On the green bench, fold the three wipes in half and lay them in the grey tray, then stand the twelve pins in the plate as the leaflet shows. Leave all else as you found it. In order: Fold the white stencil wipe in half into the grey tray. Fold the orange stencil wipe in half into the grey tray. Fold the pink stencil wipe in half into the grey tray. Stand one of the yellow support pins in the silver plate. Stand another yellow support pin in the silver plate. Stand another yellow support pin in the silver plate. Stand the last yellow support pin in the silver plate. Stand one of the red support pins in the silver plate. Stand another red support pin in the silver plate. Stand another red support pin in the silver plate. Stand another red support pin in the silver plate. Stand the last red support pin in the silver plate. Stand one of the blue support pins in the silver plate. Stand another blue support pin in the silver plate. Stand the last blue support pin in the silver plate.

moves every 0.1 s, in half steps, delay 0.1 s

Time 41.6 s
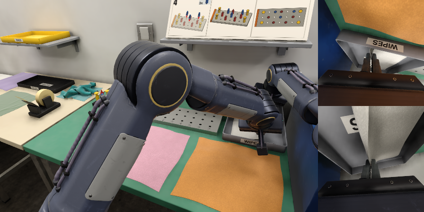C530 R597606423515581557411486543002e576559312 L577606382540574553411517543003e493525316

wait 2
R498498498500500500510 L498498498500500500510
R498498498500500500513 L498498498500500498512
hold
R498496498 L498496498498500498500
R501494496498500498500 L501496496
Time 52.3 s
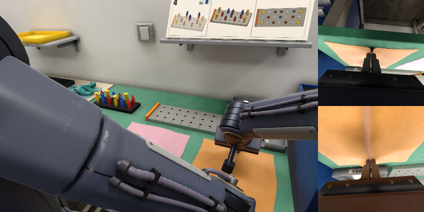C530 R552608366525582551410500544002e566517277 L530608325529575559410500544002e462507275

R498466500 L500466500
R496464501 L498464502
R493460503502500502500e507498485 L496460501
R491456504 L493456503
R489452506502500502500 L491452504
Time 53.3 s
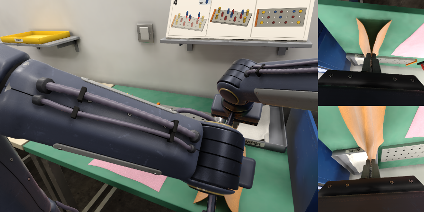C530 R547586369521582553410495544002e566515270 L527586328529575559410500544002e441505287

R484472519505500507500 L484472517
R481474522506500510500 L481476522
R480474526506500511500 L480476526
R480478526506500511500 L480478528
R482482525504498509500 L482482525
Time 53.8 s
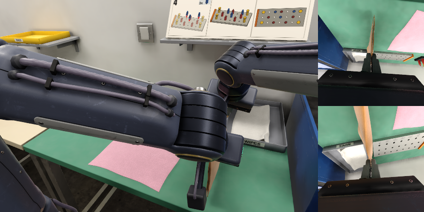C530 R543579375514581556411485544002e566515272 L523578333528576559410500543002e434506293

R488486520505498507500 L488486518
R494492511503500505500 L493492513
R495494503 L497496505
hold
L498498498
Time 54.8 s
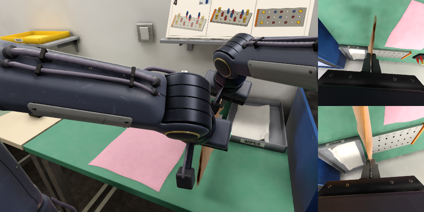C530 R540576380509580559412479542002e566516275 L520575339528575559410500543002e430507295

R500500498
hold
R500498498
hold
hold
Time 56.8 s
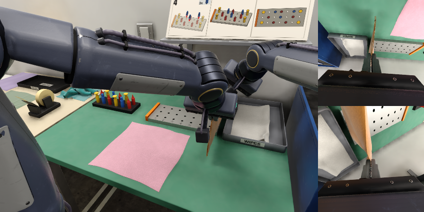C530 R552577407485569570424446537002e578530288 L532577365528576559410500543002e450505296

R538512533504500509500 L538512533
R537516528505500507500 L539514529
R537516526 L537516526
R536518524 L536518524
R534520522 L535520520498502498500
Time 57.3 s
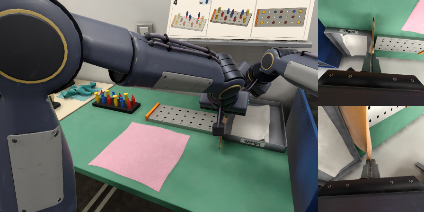C530 R563581416481566573428440535002e583540294 L543581374528576559410500543002e464507299

R533520517 L533522517499500496500
R534522515 L534524515499500494500
R536524514 L534524513497500493500
R534524513498502498500 L534524513497500495500
R534526513497500493500 L536524514497500493500
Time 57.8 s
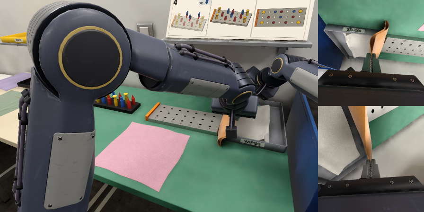C530 R573588421481566573428440535002e586548299 L553588379531576558410504543002e475511304

R536524512496500489500 L536524512497500493500
R538522512495500487500 L537524510497500493500
R535522510492500482500 L537522510498502491500
R535522508490502479500 L535522508498502491500
R534522505490502479500 L534520505497500493500
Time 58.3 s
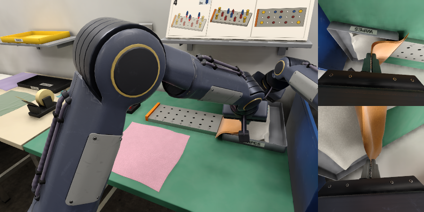C530 R584595424489572568421452538002e583554305 L564595383536575555410511543002e484517309

R533520501490500479500 L533518501497500493500
R529518498491500478500 L529520498497500493500
R528518496491500478500 L528520496
R526516495491500478500 L528516496499500496500
R524516493490500479500 L524514495499500496500
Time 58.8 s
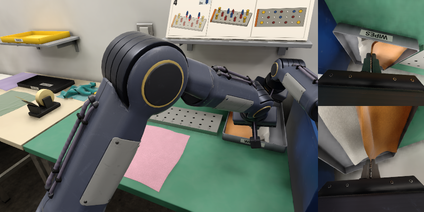C530 R593601424505579561413473542002e578558310 L573601383539575554411516543002e491522311

R522514492492500480500 L520512492497500495500
R518508492493500484500 L519510490497500493500
R517508489493500486500 L517508489497500493500
R517508489494502489500 L516508491497500495500
R514506491496502491500 L514506493499500496500
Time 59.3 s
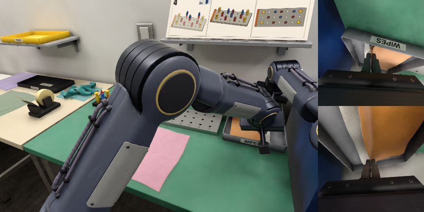C530 R599605422517582555410490543002e575559313 L579604381543574552412521542002e495525312

R510504494497500493500 L510504494499500496500
R506502493497500495500 L506500493
R501500496498500498500 L503500497
R498498498
hold
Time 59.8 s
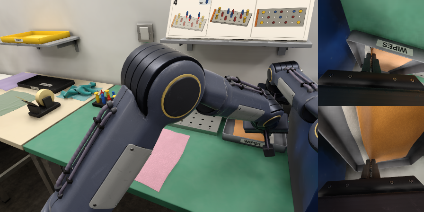C530 R601606421521582553410495544002e575559313 L581606380544573551412524542002e497526311

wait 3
R497498497 L496498499
hold
R497496497
L498498500
hold
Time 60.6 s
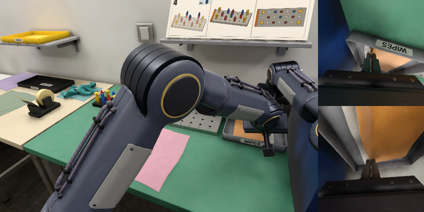C530 R601606421521582553410495544002e575558313 L581606380544574551412524542002e497526312

R498498500500500498510 L498498500500500498510
R498498498500500498506 L498498498500500498506
R498498498500500498511 L500498498498500498511
R501496496 L502496498
R500496498498500498500 L502496498498500498500
R503496497 L501496496499500496500
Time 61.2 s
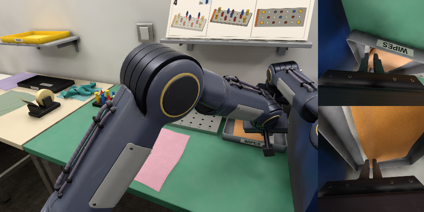C530 R601606421522582553410496544013e575558312 L582605380545573551413525542011e496526312

R501498496498500498500 L503498497499500496500
R501498494497500495500 L505498495499500496500
R503498495 L505498495497500495500
R503498495499500496500 L503498495497500495500
R503498495499500496500e504506499 L503496495499500496500
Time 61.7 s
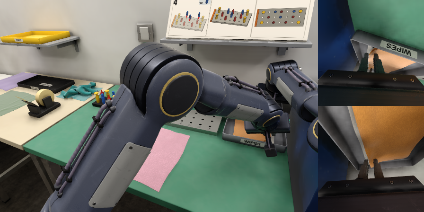C530 R602605421524582552410499544013e574558313 L583605379548572550414529541013e496526312

R499498494 L504496493499502496500
R500496492498500498500 L501494494
R494490489500500498500 L494488489498500498500
R488486479 L488480479
R484480468502500502500 L482474470
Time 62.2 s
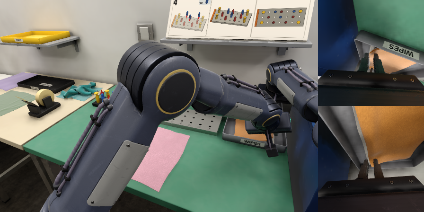C530 R603605419526582551410502543013e576556311 L584604377550572548415532541013e495525312

R477476462501500504505 L479470463500500500505
R470474461501500504500 L472470461502500502500
R462470459503500505515 L462472459503500505515
R454470457503500507500 L452474459503500507500
R448472456503500507520 L443476459504500509513
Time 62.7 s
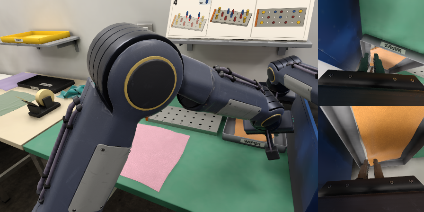C530 R596598409524582553410498544013e579543300 L577596368550572549414531541019e488517303

R442478457501500506500 L439480460506500511500
R437482458501500504500 L435486459504498511500
R433492459 L431494459504498509500
R428498456e483470474 L425500457506500510500
R416500451498500498500e478470477 L416502453506500511500
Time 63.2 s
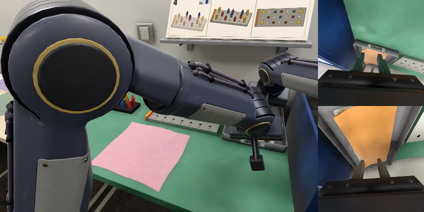C530 R580594398520582554410493544033e576530290 L560592357543574552412521542032e476510291

R408502452 L408504452503500513500
R404502453497498497500 L404506453506500511500
R402504452497500495500 L402508452506500511500
R405504455497500495500 L405508455506498511500
R409504458 L409508458506498511500
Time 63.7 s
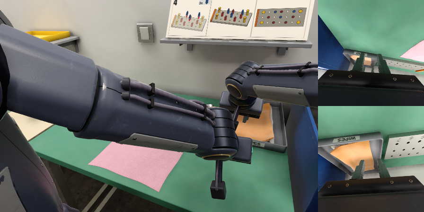C530 R555594385522582553410496544033e567522284 L535594344536575556411510544032e457506280

R422504463498500498500 L422506465504500511500
R436504472499500496500 L436504472502500509500
R451504479 L452504477503498507500
R468502485498500500500 L470502485503498505500
R486500491 L487500493
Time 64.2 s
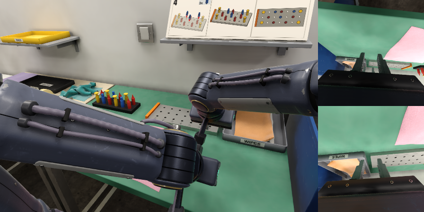C530 R535596377525582552410500544033e558518284 L515596335529576559410501544032e439506278

hold
hold
hold
hold
L501498496
hold
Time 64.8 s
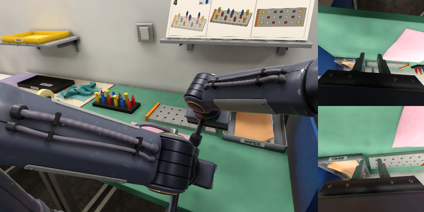C530 R534596376525582552410500543033e558518284 L514596335528575559410500543032e437506279

hold
hold
B500503500
B500513500
B500528500
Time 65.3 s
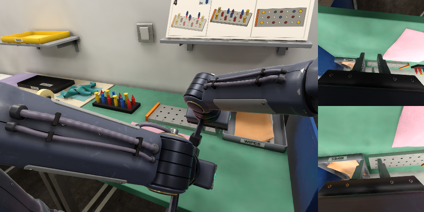C530 R533596376524582552410499543033e557518284 L513596335528575559410500543032e437506279

B499540501
B499550501
B499557501
B499560501
B499557501
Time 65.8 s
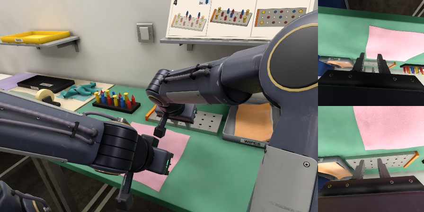C530 R509596387524582552410500543033e536518294 L489596346528575559410500543032e416506288

B499551501
B499543500
L501498496 B500531500
B500517500
hold
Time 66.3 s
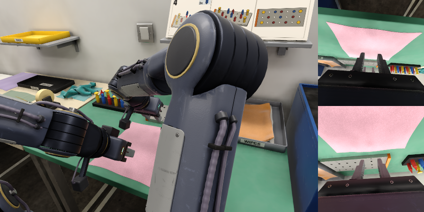C530 R487596397525582552410500543033e513518305 L468596356528575559410500543032e393506299

hold
hold
hold
R498504498 L498504498
R501510496 L498510498
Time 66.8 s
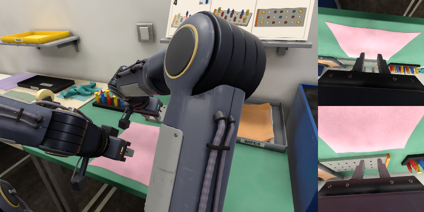C530 R487596397524582552410500543033e512518306 L468596356528575559410500543032e392506300

R503518497 L498520500
R503524497 L496528499
R503528497 L494530499
R501530496 L494530499
R498530498 L496528499
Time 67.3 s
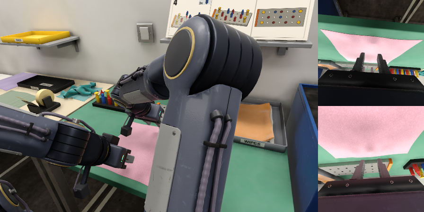C530 R488603397524582552410500543033e512519307 L467602356528575559410500543032e398506295

R498524498 L498524498
R500516498 L499518496
R501512496 L499514496
R500510498 L498510498
R498510500 L498508498
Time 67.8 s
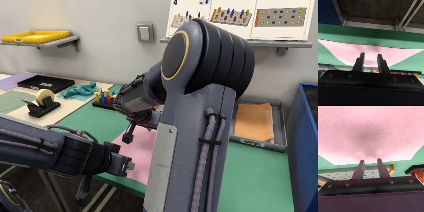C530 R488608396524582552410500543033e511520310 L467608356528575559410500543032e407507289

R498508500 L498508498
R498506498 L498506498
R500504498 L498504498500502500500
R500502498 L500504498
hold
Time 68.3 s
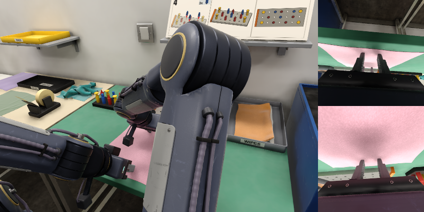C530 R488610397524582552410500543033e510521311 L467610356528575559410500543032e410508287

hold
R500502498500500500494 L498502500500500500494
hold
hold
hold
hold
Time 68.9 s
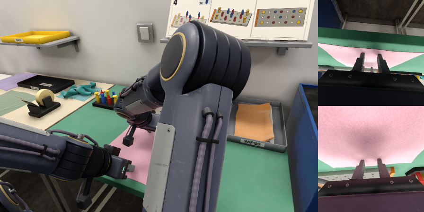C530 R488610397524582552410500543030e510521311 L467610356529575559410500543029e410508286

hold
R498502500500500500494 L498502500500500500494
hold
hold
hold
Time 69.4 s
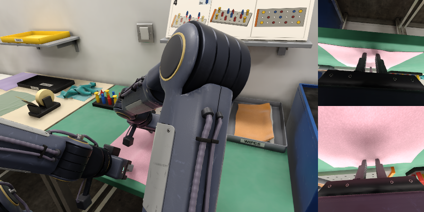C530 R488610397525582552410500543022e510521311 L467610356529575559410500544022e410508286

R498502500500500500495 L500502500498500500495
hold
hold
hold
R500502498500500500496 L500502498500500500494
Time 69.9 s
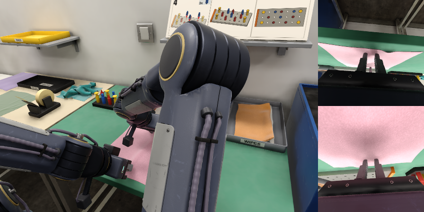C530 R488610397525582552410500543017e510521311 L467610356529575559410500544018e410508286

hold
L500502498
hold
R500502498498500500493 L500502498500500500493
R500502498498500500493 L500502498500500500493
R498502498500500500495 L498502500498500500495
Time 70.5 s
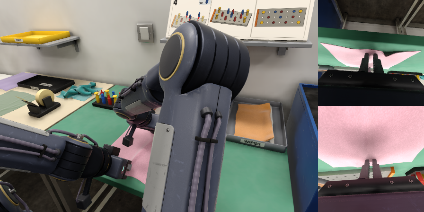C530 R488610397525582552410500543005e510521311 L467610356529575559410500544010e410508286

L498502500498500500495
R498502500 L498502500500498502495
hold
hold
hold
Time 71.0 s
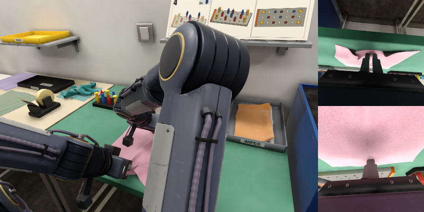C530 R488610396525582552410500543000e510521311 L467610356528575560410500543008e410508286

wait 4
R498498500 L498504498498500500507
R498494500 L498504498498500500512
R500492500
R500490498500500500533 L498502498500500500518
R500488498
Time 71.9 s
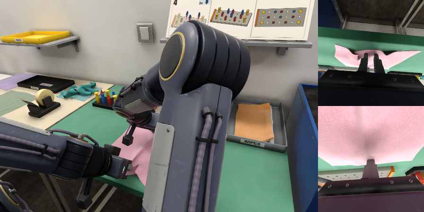C530 R488610397525582552410500543000e510521311 L467610356529575559410500543022e410508286

R498488498500500500540 L498502500500500500506
R498490500500500500540
R498492500500500500540 L498502498500500502504
R500494498500500500540
R500494498500500500540
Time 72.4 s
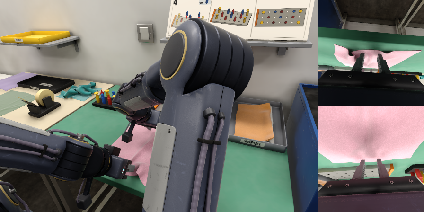C530 R488607397525582552410500543037e510520310 L467610356528575560410500543033e410508286

R498494498500500500528
hold
L500500498
L500496498
L500492498
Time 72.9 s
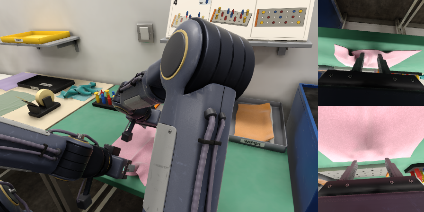C530 R488606397525582552410500543073e511520309 L467610356528575559410500543034e410508286

L498486498
L498482498
L498480498
L498482500
L500486500
